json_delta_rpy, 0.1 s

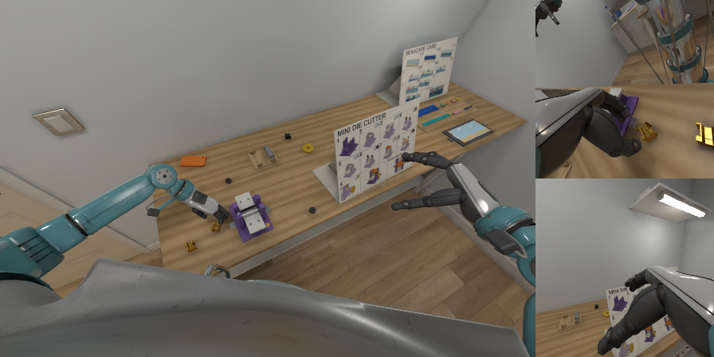R 368 -245 1210, 41 65 -64, 91 -22 35, 96, tips 15 -12 123, 21 106 124, 4 106 125. L 329 237 939, 0 0 -100, 3 100 0, 44, tips 15 -17 124, 24 -76 125, 7 -76 125. Base. Camera 92 11 1552, 57 9 -82, 15 -99 0

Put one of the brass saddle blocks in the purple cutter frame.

{"left": {"position": {"x": -1.4, "y": 0.4, "z": -3.4}}}
